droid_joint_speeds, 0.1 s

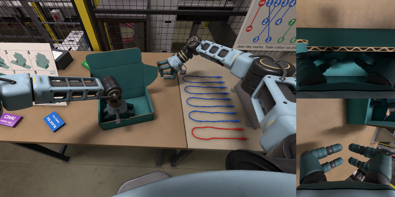R joints 75 45 -87 57 -48 71 92, 579 -222 83, 3 70 -71, 4 71 70, 11, tips 19 -14 109, 19 14 109, -19 14 109, -19 -14 109. L joints 95 13 -121 90 -85 60 162, 442 26 0, 0 0 -100, 5 100 0, 43, tips 19 30 114, 19 -30 114, -19 -30 114, -19 30 114. Torso joints 677. Base. Camera 122 -21 567, 56 -16 -81, -28 -96 0

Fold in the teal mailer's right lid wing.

[0.06, 0.59, -0.24, 1.11, 0.00, -0.47, 0.31, 0.90, 0.000, 0.000, 0.000, 0.000, 0.000, 0.000, 0.000, 0.000, 0.000, 0.000, 0.000, 0.000, -0.01, -0.01, 0.00, -0.01, -0.01, 0.00, 0.01, 0.60, 0.000, 0.000, 0.000, 0.000, 0.000, 0.000, 0.000, 0.000, 0.000, 0.000, 0.000, 0.000, 0.005, 0.000, 0.000, 0.00]
